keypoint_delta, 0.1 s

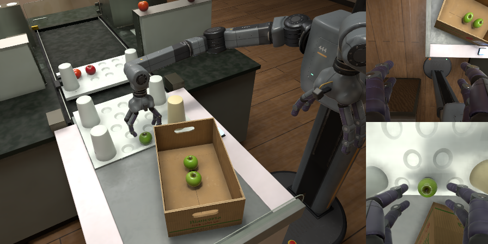R -217 874 985, -2 99 -10, 88 7 48, 89, tips 22 -52 176, 22 56 176, -22 55 176, -22 -54 176. L 372 534 587, 0 100 0, -48 0 88, 151, tips 22 88 176, 22 -88 176, -22 -88 176, -22 88 176. Camera 958, -3 65 76, 100 4 0

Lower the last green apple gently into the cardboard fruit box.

R500528497515502508483499491t500509500i500489500m500488500r500512500 L500500500
